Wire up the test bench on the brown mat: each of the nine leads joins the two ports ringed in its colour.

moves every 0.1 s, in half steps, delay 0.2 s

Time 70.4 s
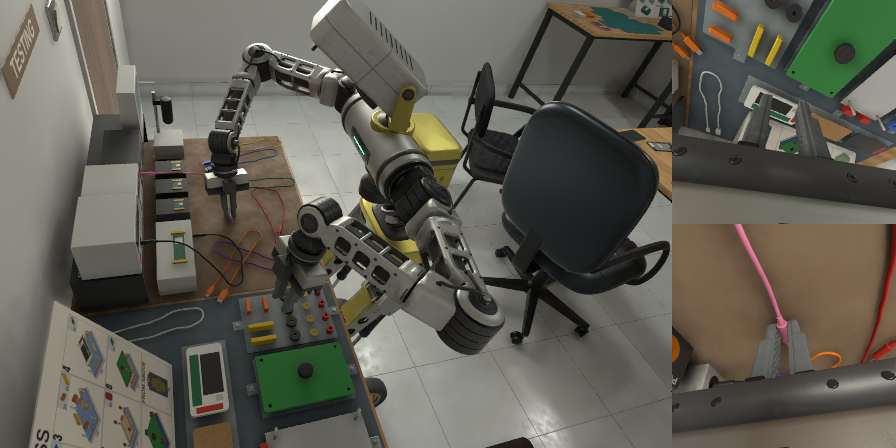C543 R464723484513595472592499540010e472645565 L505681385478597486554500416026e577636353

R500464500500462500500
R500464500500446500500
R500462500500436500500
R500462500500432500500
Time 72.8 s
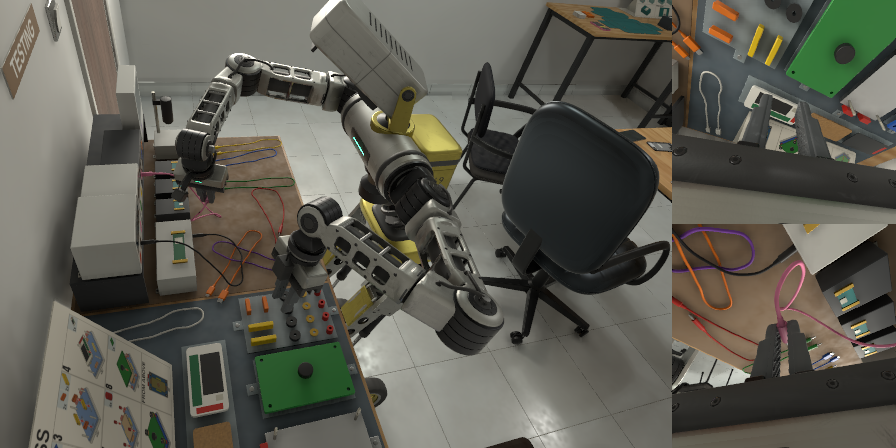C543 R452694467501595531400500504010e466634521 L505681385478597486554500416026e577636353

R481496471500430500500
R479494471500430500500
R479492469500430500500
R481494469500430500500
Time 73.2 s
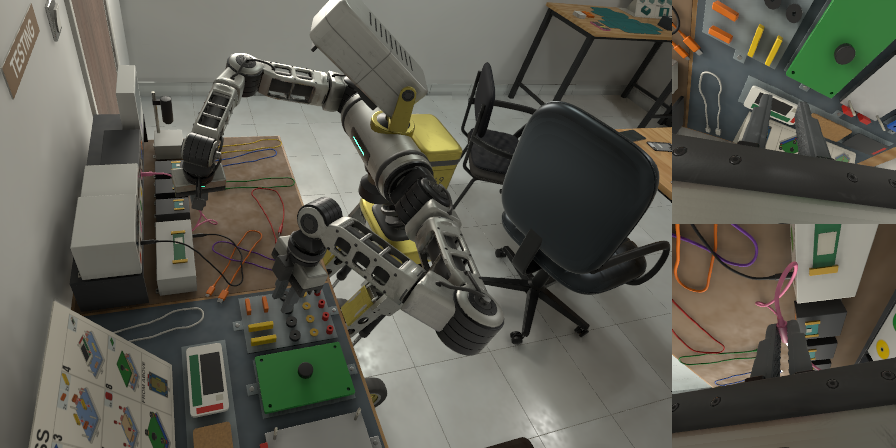C543 R448693461486595527411500454010e467632517 L505681385478597486554500416026e577636353

R481494469498430500500
R479494469498432500500
R479494471500432500500
R479496469500430500500
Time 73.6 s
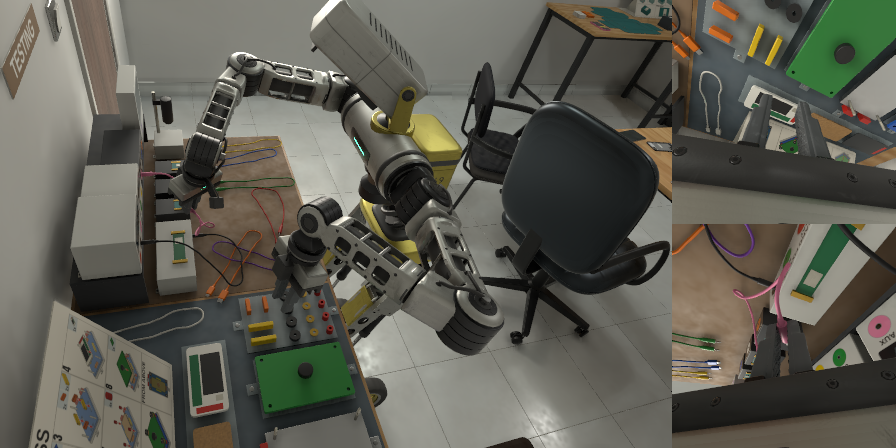C543 R444691454474595517445500416010e467631516 L505681385478597486554500416026e577636353

R479496469500430500500
R479496471500432500500
R477498471500438500500
R467508475500456500500
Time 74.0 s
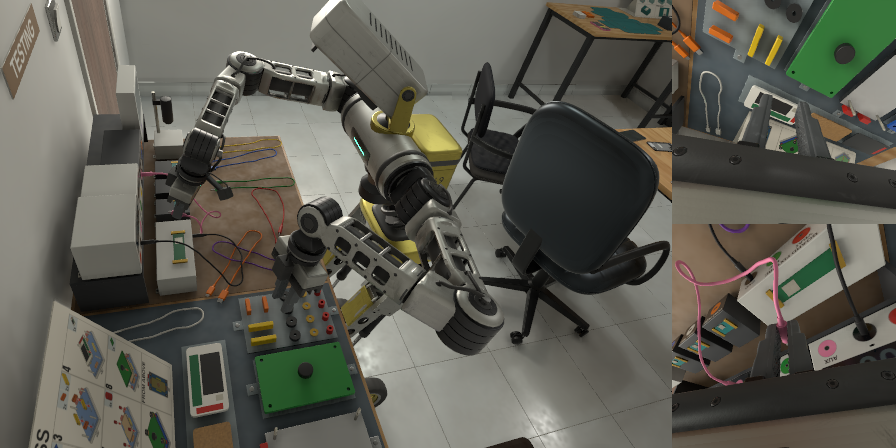C543 R439690447469595502493500400010e467632517 L505681385478597486554500416026e577636353

R459518480500472500500
R459522484
R465518487
R480512493
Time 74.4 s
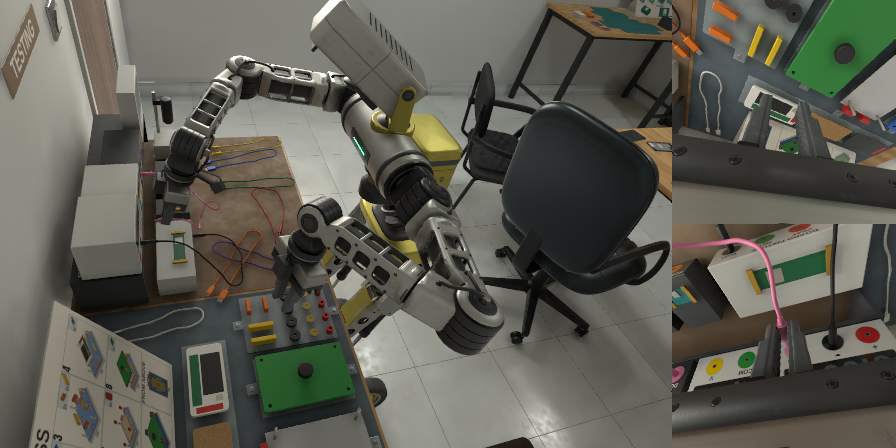C543 R432692442471595492527500404010e466635516 L505681385478597486554500416026e577636353

hold
hold
hold
R498500500500498500500
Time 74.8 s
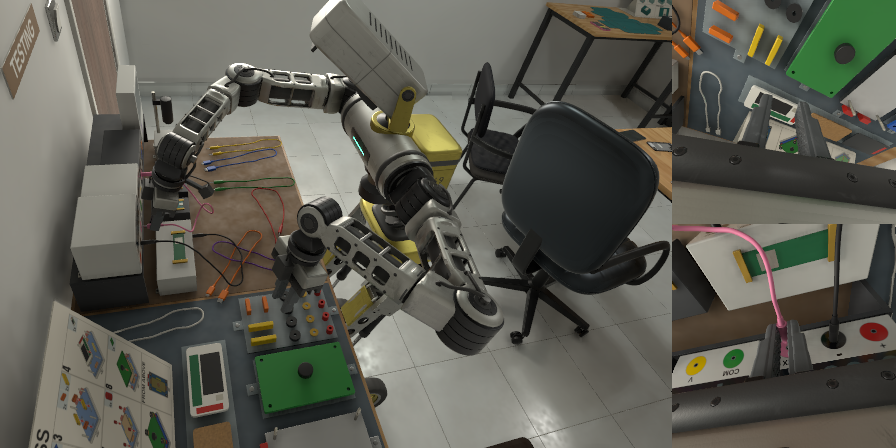C543 R428694440471595491528500404010e467637513 L505681385478597486554500416026e577636353

R494498500
R492498498
R490500496
R490502496
R488502496
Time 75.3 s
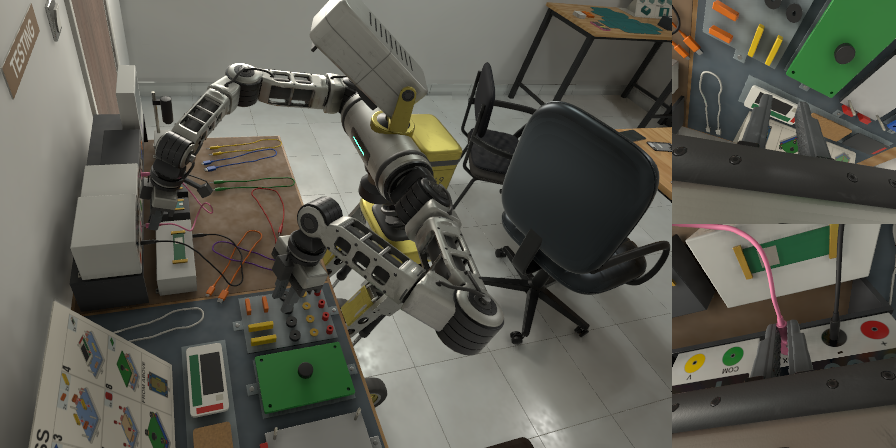C543 R427694440471595491529500404010e467637513 L505681385478597486554500416026e577636353

R486502497
R484502497500500502500
R482502497
R482502497
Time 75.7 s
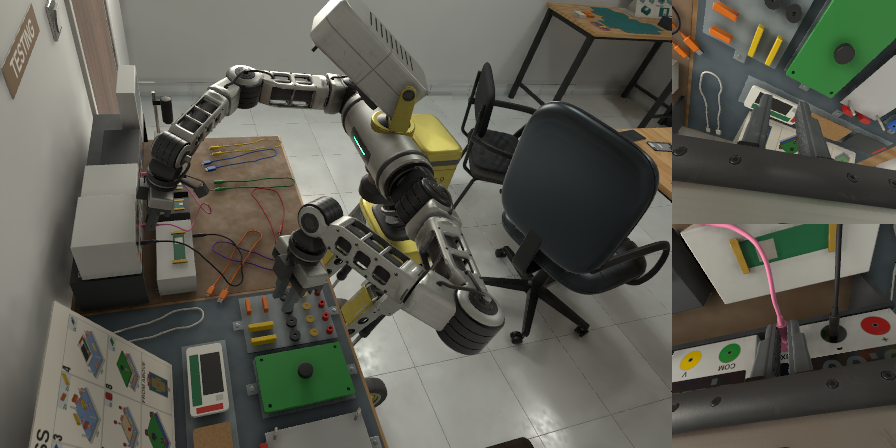C543 R425694440471595491529500404010e468638511 L506681385478597486554500416026e577636353

R480502495
R476502495
R496502498498500502500
hold
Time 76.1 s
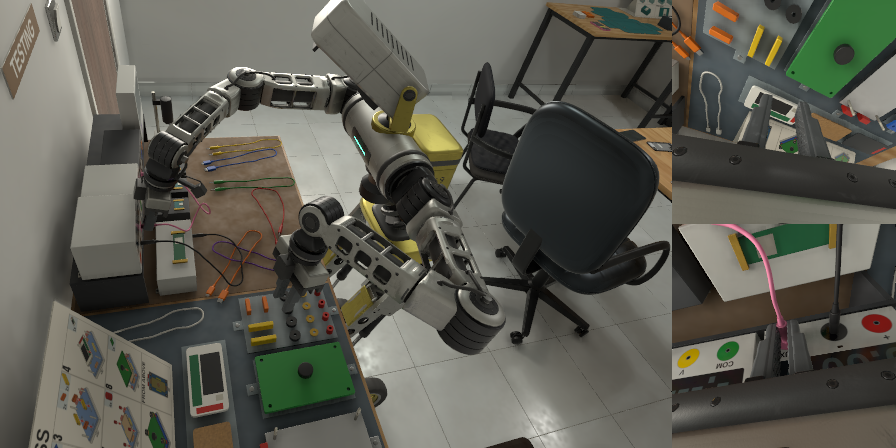C543 R424694439472596492529501404010e468638509 L506681385478597486554500416026e577636353

hold
R496502498
hold
hold
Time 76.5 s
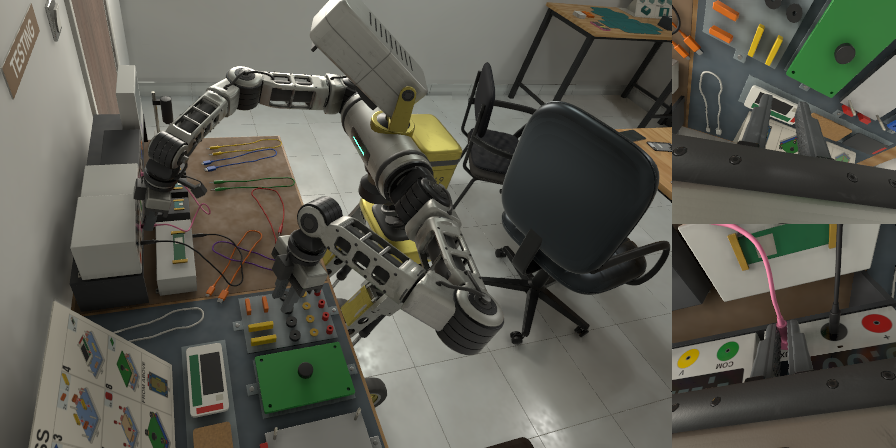C543 R424694439472596492529500404010e468638510 L505681385478597486554500416026e577636353

R500500500500500500500
hold
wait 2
R500502500500500500512
hold
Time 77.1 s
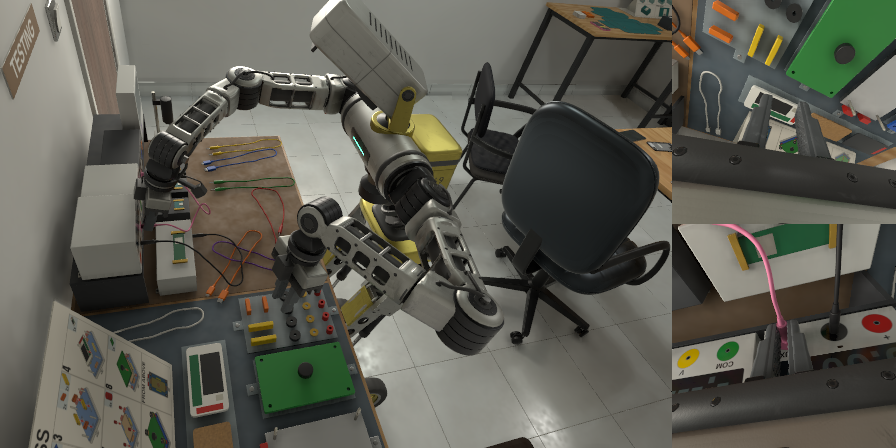C543 R424694439471595492529501404010e468638511 L505681385478597486554500416026e577636353

hold
hold
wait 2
R504486502498500502500
R512472504
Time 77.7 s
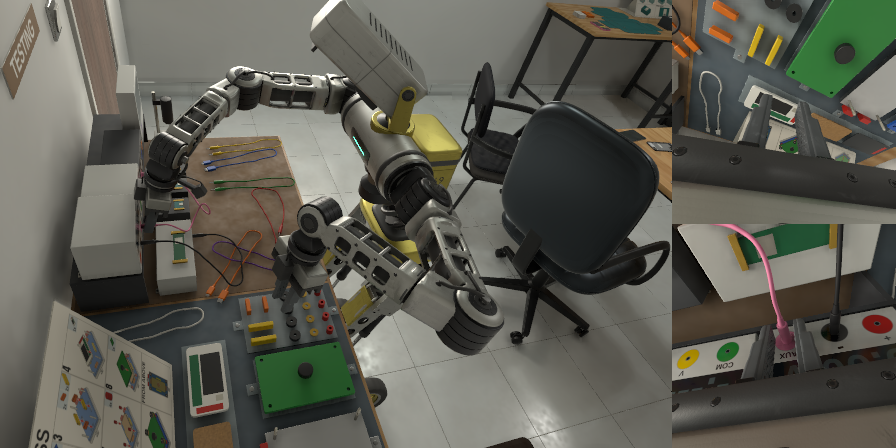C543 R424694439471595492529501404022e468638511 L505681385478597486554500416026e577636353

R536464511
R563466520
R580480537502498498500
R582494555
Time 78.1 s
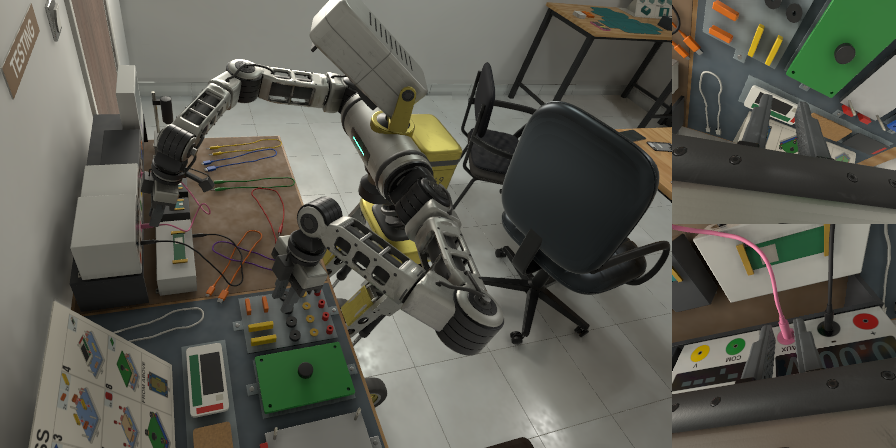C543 R430689441470595491529500404022e467635514 L505681385478597486554500416026e577636353

R565508581502498496500
R542514604500498496500
R525518619500498496500
R519518621502498496500
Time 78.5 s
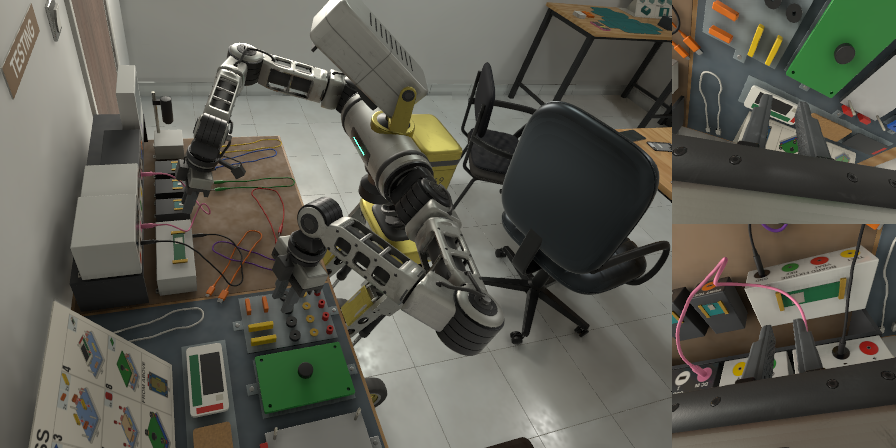C543 R445688454472596491531500405022e465631528 L505681385478597486554500416026e577636353

R519520621502498496500
R519520623502498496500
R519520623502496496500
R519520621e559514614
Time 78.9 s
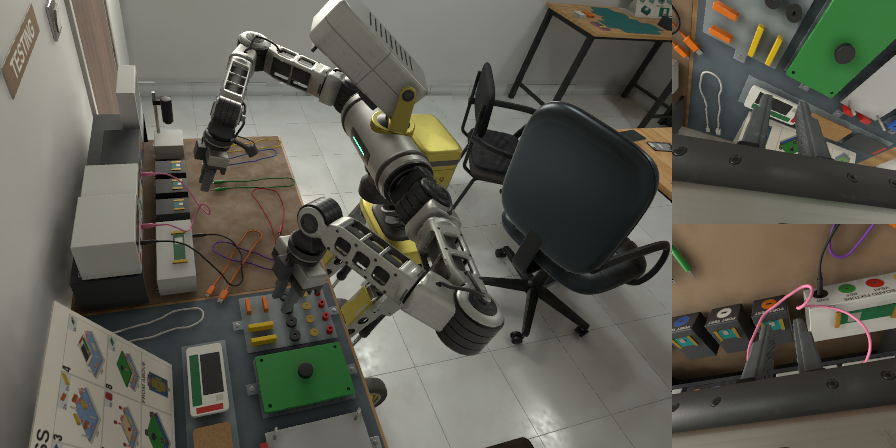C543 R449691480474596490532499405022e468633554 L505681385478597486554500416026e577636353

R518526613502498496500e564514602
R516536601502498496500
R511556572
R506572544502498498500
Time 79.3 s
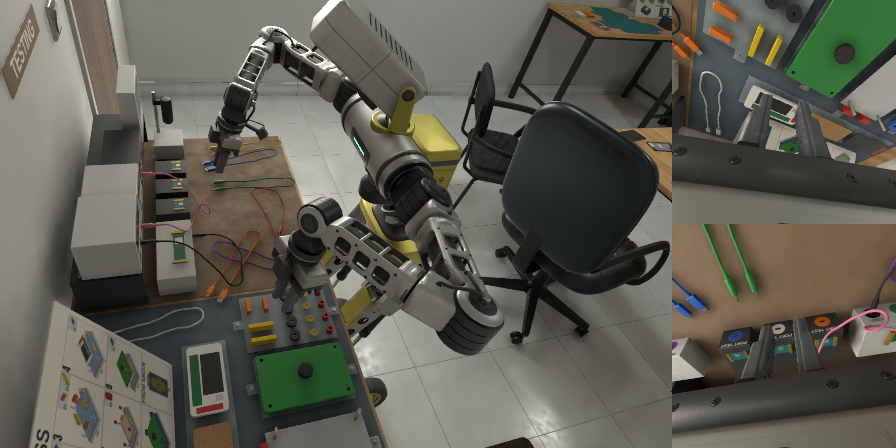C543 R453698507476597490534499406022e483638582 L505681385478597486554500416026e577636353

R503566518
R500546506502500498500
R500522500
R500508500
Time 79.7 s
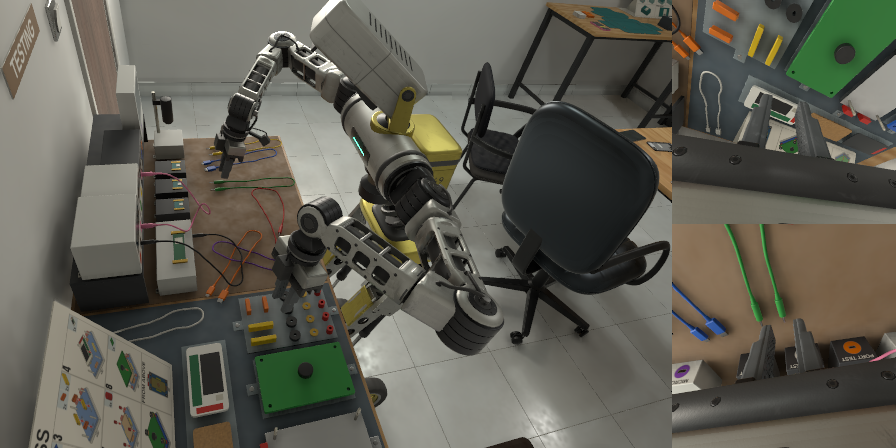C543 R454710513478597491535499406022e486642586 L505681385478597486554500416026e577636353

hold
hold
R496512498
R492526498
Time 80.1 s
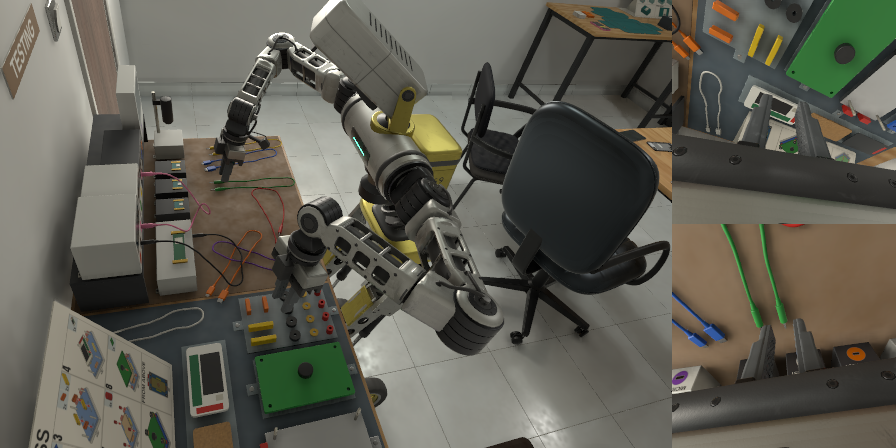C543 R454712513478597491535500406022e486643585 L505681385478597486554500416026e577636353

R488540500502500498500
R488546500
R494542500
R498532500
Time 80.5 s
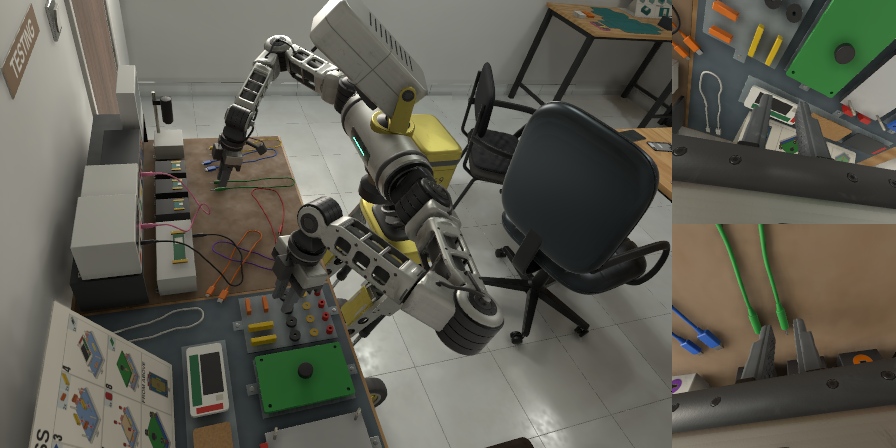C543 R452718513479597492535500406022e485645584 L505681385478597486554500416026e577636353

R500516500
hold
hold
R500500500500500500478
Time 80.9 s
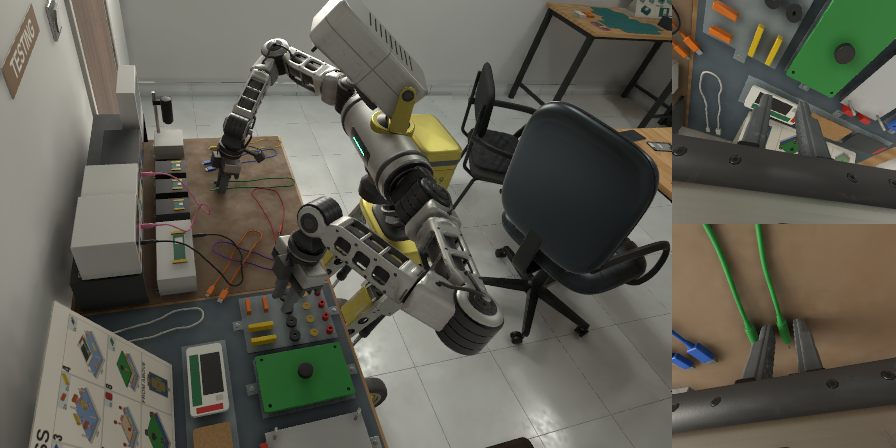C543 R451723513479597492535500406022e483647582 L505681385478597486554500416026e577636353

hold
hold
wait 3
R500482500
R500460500
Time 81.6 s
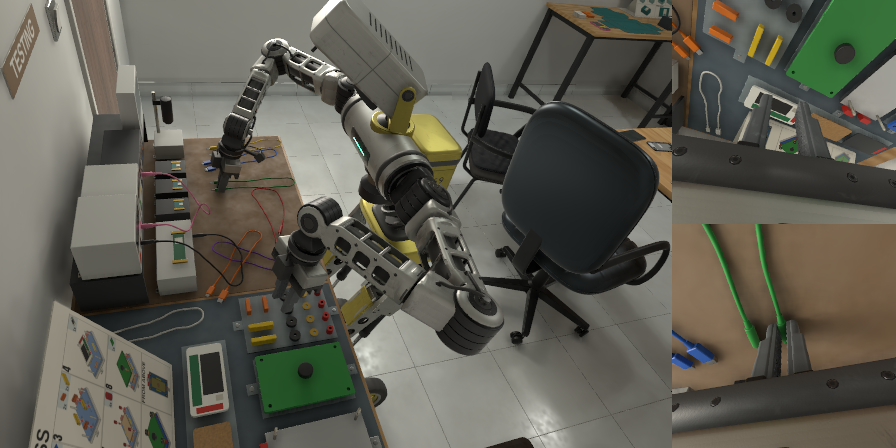C543 R451723513479597492535500406009e483647582 L505681385478597486554500416026e577636353

R500424500500502500500e508470510 Le500500500
R500398496e508462508
R503392480500502500500e496464492
R506408458e479464473
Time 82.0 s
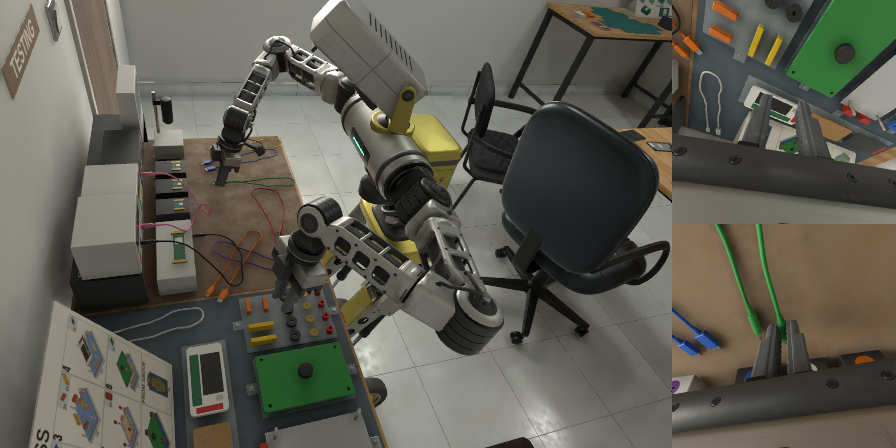C543 R451712513479597492534500406009e485642584 L505681385478597486554500416026e577636353

R511438422500502500500
R516468391500504500500
R519484373
R519490369500502500500
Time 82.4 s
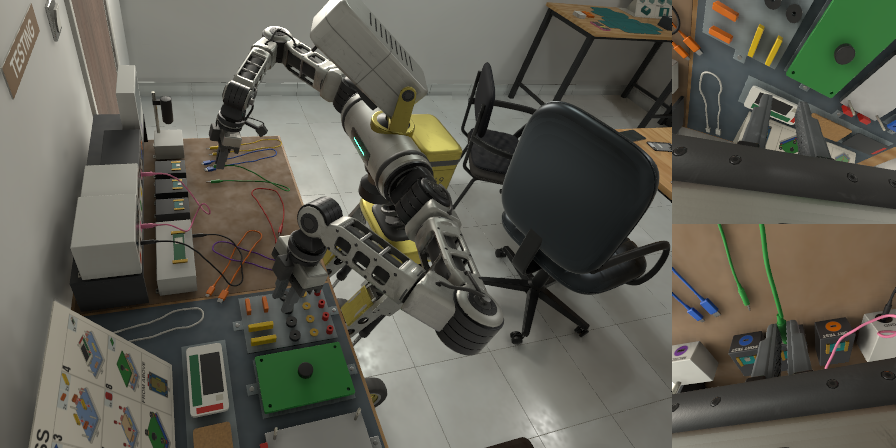C543 R453696504478597492533500406009e480636578 L505681385478597486554500416026e577637353

R519492369498502500500e455484372
R521494371498502500500e469486373
R519504377498502500500e481496375
R514520389500502500500e491506384
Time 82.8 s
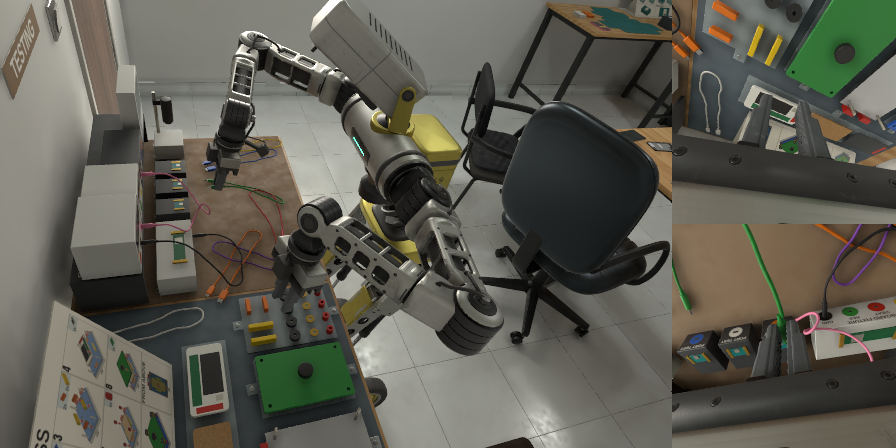C543 R457693476479597493531500405009e467632552 L505681385478597486554500416026e577636353

R501552418498502500500
R490584450498502500500
R483598477498502500500
R482596491
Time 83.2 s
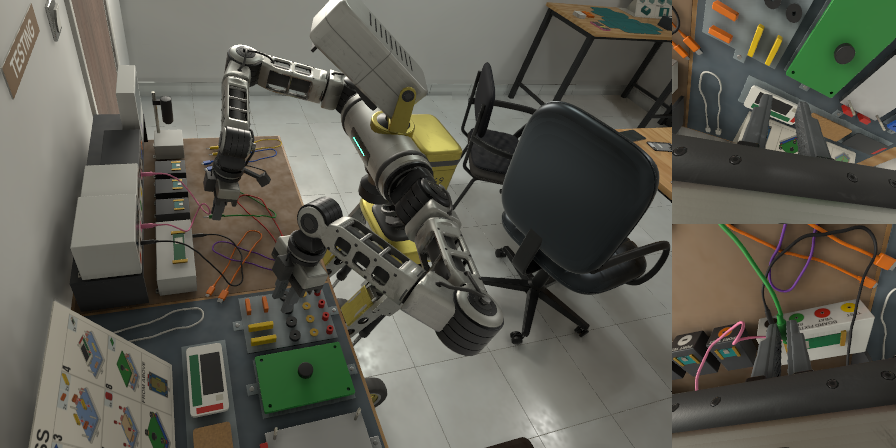C543 R460698453479598494529500404009e465634528 L505681385478597486554500416026e577636353

R482574497
R484546499
R490520498
R496506500
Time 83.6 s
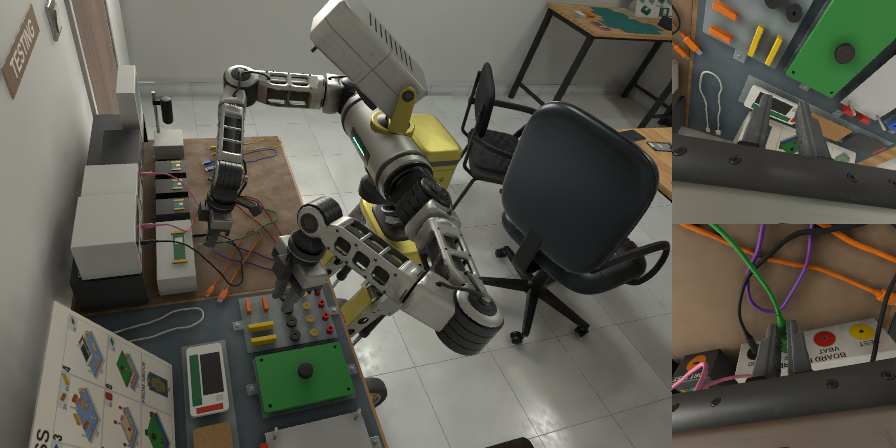C543 R456716450479598493528500404009e465644523 L505681385478597486554500416026e577636353

hold
hold
R500500500
hold
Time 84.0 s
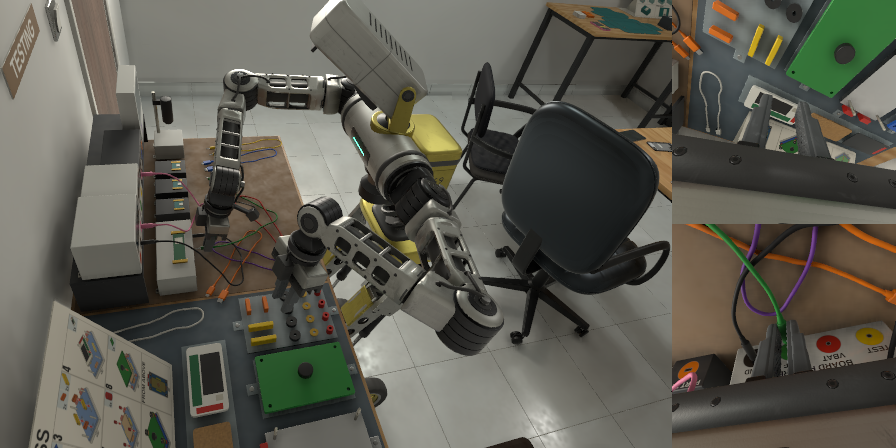C543 R455719450479597493528500404009e465646523 L505681385478597486554500416026e577636353

R496500498
R494500498
R492500496
R490500496500502500500
R488500496
